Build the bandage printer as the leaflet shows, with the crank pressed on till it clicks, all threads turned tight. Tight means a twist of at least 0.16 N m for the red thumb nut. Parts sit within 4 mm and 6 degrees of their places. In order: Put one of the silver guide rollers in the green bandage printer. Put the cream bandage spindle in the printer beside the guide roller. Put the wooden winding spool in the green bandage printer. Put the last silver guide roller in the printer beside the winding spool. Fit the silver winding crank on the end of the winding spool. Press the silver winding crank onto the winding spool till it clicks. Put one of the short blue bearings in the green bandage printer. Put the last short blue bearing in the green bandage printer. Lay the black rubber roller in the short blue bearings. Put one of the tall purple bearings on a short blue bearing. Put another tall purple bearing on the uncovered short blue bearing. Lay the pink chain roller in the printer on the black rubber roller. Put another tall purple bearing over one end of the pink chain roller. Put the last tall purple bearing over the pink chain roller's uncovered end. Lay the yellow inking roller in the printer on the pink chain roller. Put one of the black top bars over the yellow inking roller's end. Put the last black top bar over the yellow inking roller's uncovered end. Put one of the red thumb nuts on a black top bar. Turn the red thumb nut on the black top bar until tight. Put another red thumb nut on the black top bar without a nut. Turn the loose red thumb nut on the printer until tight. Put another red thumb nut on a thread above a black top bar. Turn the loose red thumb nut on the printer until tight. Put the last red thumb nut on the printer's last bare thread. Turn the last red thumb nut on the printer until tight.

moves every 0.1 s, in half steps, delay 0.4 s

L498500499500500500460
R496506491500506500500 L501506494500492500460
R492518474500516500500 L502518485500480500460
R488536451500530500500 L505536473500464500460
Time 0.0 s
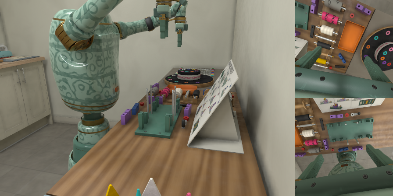C518 R519515506500600499483499402110e485466443 L549531597500600500517500599110e504497649

R485552428500544500500 L510550461500448500475
R483560417500552500500 L512560453500438500500
R482564414500554500500 L511562451500434500500
R480564413500556500500 L511562451498434499500
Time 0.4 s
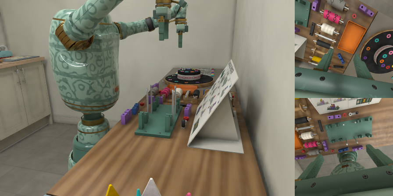C518 R518517503500600499475499403110e485467440 L550534595500600500507500600038e505498648

R479566412500556500500 L512562453499434497500
R480564413500554500500 L512564453499434497500
R482564414500554500500 L513564452498434499500
R484554427500546500500 L512570453500434500500
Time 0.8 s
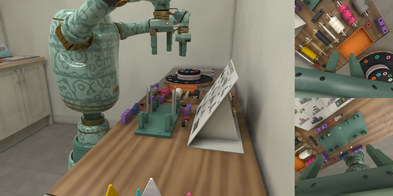C518 R515531485500600500440500420110e479475425 L552547585499600501462499592028e509500643

R488538446497534501500 L512580453500436500500e524536461
R493522470497520501500 L508590460498446499500
R497508489 L507598469498456499500
L504588482498472499500
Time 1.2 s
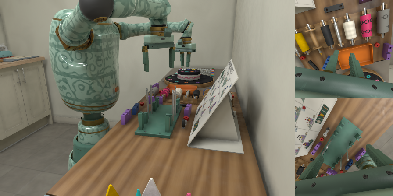C518 R512543469500600501416500446110e467486411 L555559577500600501427500568028e515504636

L502570492498488499500
L501542498
L500516500
L498502499
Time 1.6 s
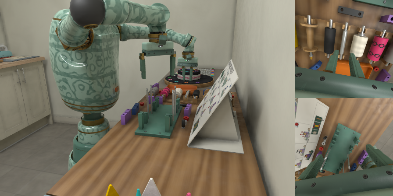C518 R510549461500600500408500461110e462490407 L557581567499600501405499531028e519512628

hold
hold
hold
hold
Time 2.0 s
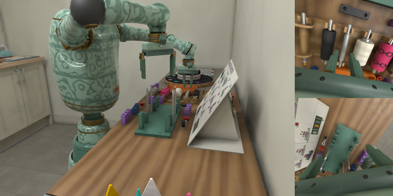C518 R510549461500600500408500461110e462490407 L558588567500600500404500528028e520518626

L499496502500498500500
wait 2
L498502499
L498516499
L498530499503500499500
L498542499
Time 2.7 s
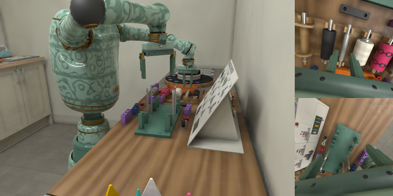C518 R510549461500600500408500461110e462490407 L558588567500600500404500527028e520518626

L498546499
L499538502
L499528502
L500514500
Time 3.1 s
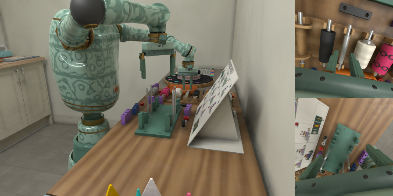C518 R510549461500600500408500461110e462490407 L557592567500600501404500527028e520519626

L500504500
hold
hold
L497498501500500500483
